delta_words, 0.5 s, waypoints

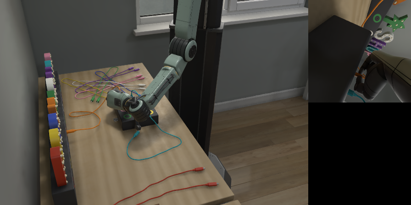R -163 759 1255, 10 25 96, -99 -4 11, 0, tips 22 42 128, 24 67 131, 8 55 76, -14 52 67. Base. Camera 840, 0 53 85, 100 1 0

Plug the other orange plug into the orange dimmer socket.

R down 6 tipaway 0 open 1t503516491i503484490m500500500r500500500
